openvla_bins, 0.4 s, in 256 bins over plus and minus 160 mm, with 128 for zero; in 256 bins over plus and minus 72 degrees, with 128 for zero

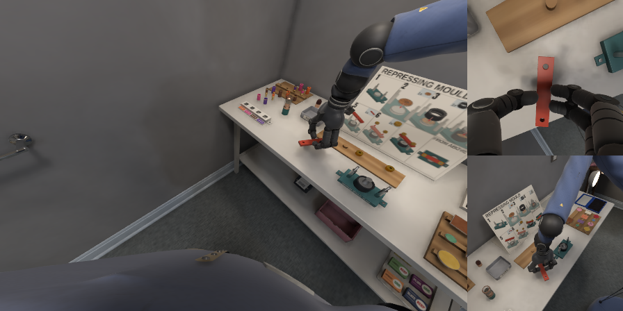R 348 -60 662, 1 62 78, 15 77 -62, 18, tips 0 -23 160, 15 18 160, -15 18 161. Base. Camera 546, 0 -63 -77

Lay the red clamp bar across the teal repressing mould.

165 152 79 128 151 156 5 128 128 128 128 128 128 128 128 128 128 128 128
